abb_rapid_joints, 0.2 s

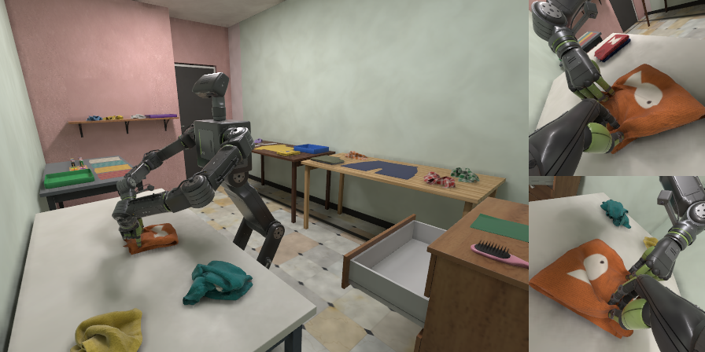R joints 54 37 -78 92 84 -50 -40, 440 -68 819, 1 -1 -100, 9 100 0, 0, tips 16 41 125, 26 56 125, 4 56 126, -12 50 122, -28 51 109. L joints 63 28 -86 74 105 -57 -61, 462 54 816, -9 1 -100, 10 100 0, 0, tips 15 -45 123, 15 -63 125, 7 -45 63, -10 -43 56, -22 -42 51. Torso joints 463. Base. Camera 610 1140 1370, -57 -77 -27, -80 60 -2
T_ROB_R: MoveAbsJ [54.4,37.2,-77.7,92.4,83.9,-50.4,-40.5], vmax, fine, tool0;
T_ROB_R: g_MoveTo 0.0;
T_ROB_R: Set_thumb [16.3,41.4,124.8];
T_ROB_R: Set_index [25.9,56.0,125.2];
T_ROB_R: Set_middle [4.3,56.3,126.3];
T_ROB_R: Set_ring [-12.4,49.5,121.9];
T_ROB_R: Set_little [-28.0,51.3,109.3];
T_ROB_L: MoveAbsJ [63.3,28.2,-86.2,74.2,105.3,-57.1,-61.1], vmax, fine, tool0;
T_ROB_L: g_MoveTo 0.0;
T_ROB_L: Set_thumb [15.2,-45.3,123.4];
T_ROB_L: Set_index [15.4,-62.9,125.1];
T_ROB_L: Set_middle [6.6,-45.0,62.6];
T_ROB_L: Set_ring [-10.1,-43.4,55.7];
T_ROB_L: Set_little [-21.9,-41.6,50.6];
Set_torso [462.8];
Set_base [0.0,0.0,0.0];

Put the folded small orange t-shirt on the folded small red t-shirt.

T_ROB_R: MoveAbsJ [53.8,35.7,-77.3,88.7,87.0,-51.4,-43.4], vmax, fine, tool0;
T_ROB_R: Set_thumb [20.6,79.9,102.5];
T_ROB_R: Set_index [19.3,36.4,116.0];
T_ROB_R: Set_middle [4.7,43.0,119.8];
T_ROB_R: Set_ring [-12.3,48.7,121.8];
T_ROB_R: Set_little [-27.8,50.8,109.2];
T_ROB_L: MoveAbsJ [62.7,26.0,-85.8,69.5,107.0,-59.4,-63.1], vmax, fine, tool0;
T_ROB_L: Set_thumb [20.0,-79.3,102.8];
T_ROB_L: Set_index [22.5,-26.8,106.2];
T_ROB_L: Set_ring [-10.3,-43.7,55.6];
T_ROB_L: Set_little [-21.3,-41.3,50.8];
